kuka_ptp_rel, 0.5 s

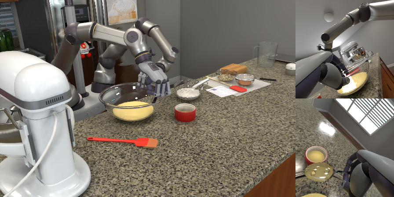R joints -9 36 71 -46 49 39, 668 -297 114, -5 -6 -100, 97 -25 -3, 0, tips 18 42 113, 23 53 113, 6 31 99, -10 29 100. L joints -15 47 83 84 61 -119, 498 -138 86, -2 -77 -63, -15 63 -76, 4, tips 17 -43 137, 24 -67 138, 6 -60 138, -13 -67 134. Camera 1148 -1169 542, -47 79 -39, 87 50 -4

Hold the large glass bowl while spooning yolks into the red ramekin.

R: PTP_REL {A1 0.21, A2 -19.78, A3 37.06, A4 -33.10, A5 -6.38, A6 24.42}
R: GRIP(0.1)
L: GRIP(0.0)
